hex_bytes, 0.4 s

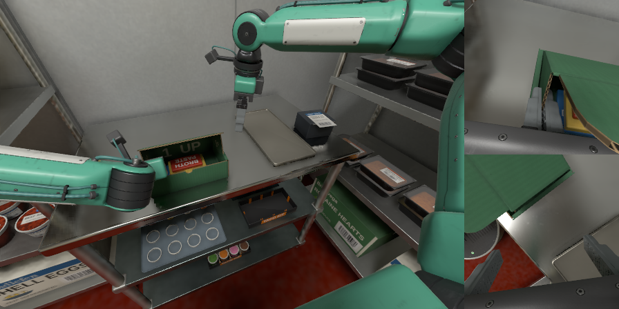R 24 261 484, -9 99 6, 10 -5 99, 110. L -245 368 387, -31 52 80, 93 -2 37, 2. Base. Head -18 40. Camera 466, 0 65 76, 100 0 0

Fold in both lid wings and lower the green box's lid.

A197607BACEC65B53D0118007FB802800800800FFF800800800800800
